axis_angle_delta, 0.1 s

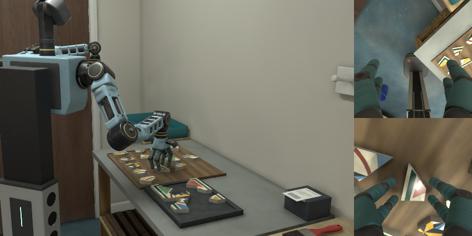R 280 -418 36, 0 1 -100, -96 27 0, 56, tips 19 -36 131, 19 36 130, -19 36 131, -19 -36 131. L 511 54 327, 0 0 -100, 0 -100 0, 112, tips 19 66 131, 19 -66 131, -19 -66 131, -19 66 131. Base. Camera -1296 -1050 636, 92 32 -22, 34 -94 2

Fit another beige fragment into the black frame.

right position: 0.0 0.0 -0.8; rotation: -0.12 -0.96 0.24 0.1; gripper: 5.7; thumb: 0.0 0.0 0.0; index: 0.0 0.1 0.0; middle: 0.0 0.1 0.0; ring: 0.0 -0.1 0.0
left position: 0.0 0.0 0.0; rotation: -0.51 -0.86 0.04 0.1
base: 0.0 0.0 0.0
